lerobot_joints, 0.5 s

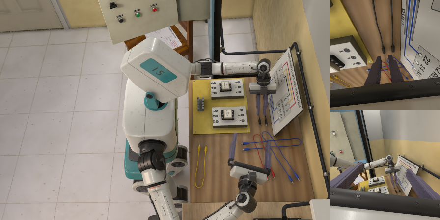R joints 36 64 -20 109 -37 58 -43, 448 -152 398, 18 98 -7, 94 -19 -27, 128. L joints 48 24 -25 64 -112 97 105, 564 177 65, -2 -55 -84, 100 -3 0, 21. Torso joints 360. Base. Camera 256 -806 1708, -10 53 -84, 99 2 -11
{"right_j1.pos": 35.9, "right_j2.pos": 64.1, "right_j3.pos": -19.8, "right_j4.pos": 108.6, "right_j5.pos": -36.7, "right_j6.pos": 57.6, "right_j7.pos": -42.7, "right_grip.pos": 100, "left_j1.pos": 48.3, "left_j2.pos": 23.8, "left_j3.pos": -25.1, "left_j4.pos": 64.0, "left_j5.pos": -111.8, "left_j6.pos": 97.1, "left_j7.pos": 104.6, "left_grip.pos": 16, "t1.pos": 359.7, "forward.pos": 0.0, "left.pos": 0.0, "turn_left.pos": 0.0}

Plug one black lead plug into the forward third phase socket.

{"right_j1.pos": 35.8, "right_j2.pos": 64.1, "right_j3.pos": -19.8, "right_j4.pos": 108.6, "right_j5.pos": -36.6, "right_j6.pos": 57.6, "right_j7.pos": -42.7, "right_grip.pos": 100, "left_j1.pos": 46.6, "left_j2.pos": 22.8, "left_j3.pos": -26.1, "left_j4.pos": 62.8, "left_j5.pos": -112.6, "left_j6.pos": 94.3, "left_j7.pos": 103.4, "left_grip.pos": 16, "t1.pos": 359.7, "forward.pos": 0.1, "left.pos": 0.0, "turn_left.pos": 0.0}
